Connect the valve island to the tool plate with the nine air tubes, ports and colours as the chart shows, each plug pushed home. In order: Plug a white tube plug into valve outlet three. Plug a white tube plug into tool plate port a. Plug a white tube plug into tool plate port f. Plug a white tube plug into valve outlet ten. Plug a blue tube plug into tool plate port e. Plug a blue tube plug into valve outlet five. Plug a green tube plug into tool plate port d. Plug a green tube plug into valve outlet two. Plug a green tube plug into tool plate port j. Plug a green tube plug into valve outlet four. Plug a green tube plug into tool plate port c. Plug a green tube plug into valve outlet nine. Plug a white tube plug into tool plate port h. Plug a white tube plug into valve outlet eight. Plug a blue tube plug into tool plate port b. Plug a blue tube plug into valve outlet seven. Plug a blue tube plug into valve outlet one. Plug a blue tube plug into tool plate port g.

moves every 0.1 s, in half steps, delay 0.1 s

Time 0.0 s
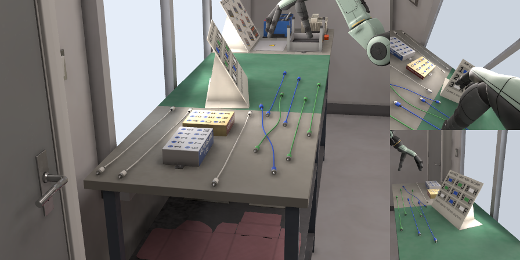C519 R579588745500600500404500528115t519487648i527625649m505626650r484626645e648593699

hold
B501500504
B504500514
B508500527
R494502496 B512500539
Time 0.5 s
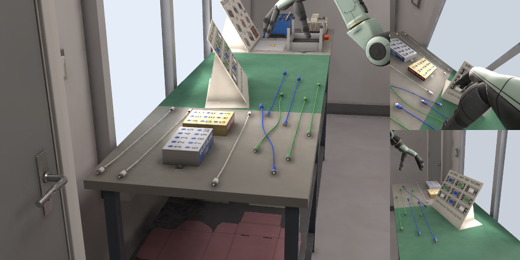C519 R575587742500600500403500525115t519487648i527625649m505626650r484626645e647593698

B515501548
B517501554
B517501556
B517501554
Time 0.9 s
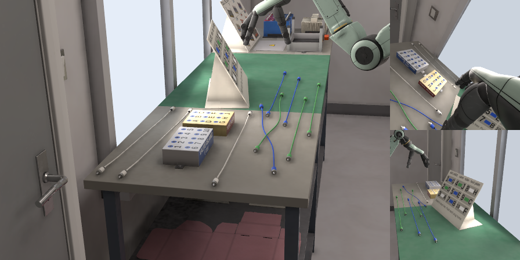C519 R553588719500600500401500510115t519487648i527625649m505626650r484626645e632593688

B515501549
B513501540
B509500529
B505500516
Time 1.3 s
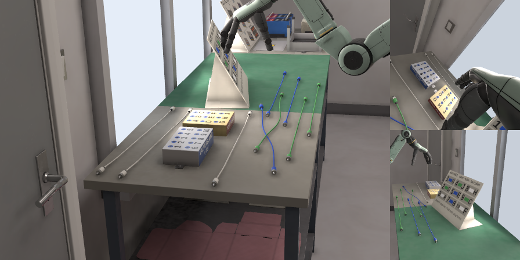C519 R536588696500600500400500496115t519487648i527625649m505626650r484626645e619593675

R505498505 B504500506
B513500500
B526500499
B538500500
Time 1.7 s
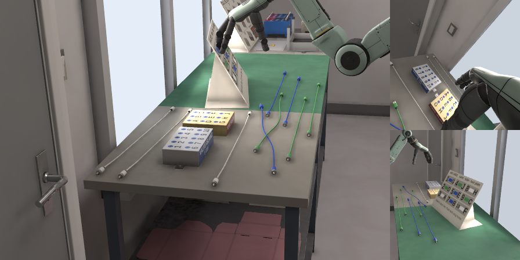C519 R533587694499600500400499494115t519487648i527625649m505626650r484626645e614593673

B545500500
B547500500
B543500500
B534500500
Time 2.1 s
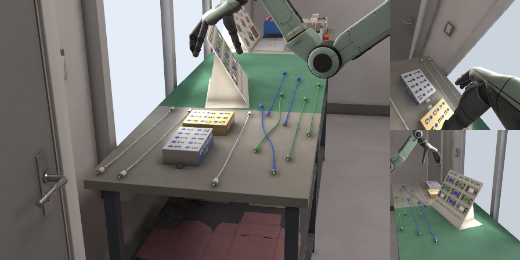C519 R511588692500600500400500494115t519487648i527625649m505626650r484626645e595593672

B521500500
R506496499 B508500498
B504500490
B507500477
